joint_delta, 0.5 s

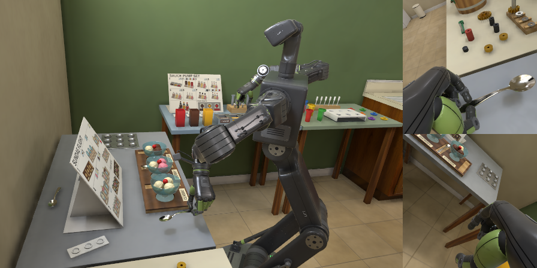R joints 75 127 -82 129 120 -52 -45, 238 -423 236, 1 0 -100, 81 58 0, 29, tips 15 16 125, 15 77 126, 6 43 74, -10 40 66, -22 39 59. L joints 76 71 -120 131 -123 102 28, 238 403 57, 21 19 -96, 68 -73 1, 0, tips 18 -35 106, 19 -56 107, 7 -44 67, -10 -42 59, -21 -41 54. Torso joints 467. Base. Camera -25 1255 722, 26 -89 -38, -95 -31 8

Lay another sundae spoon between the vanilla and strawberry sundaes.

R500500501500501498500499t500500500i500501500m500500499r500500500l500500500 L636298520487722554578499t501492497i501507497m500500498r500499498l500500498 T499 B500500500
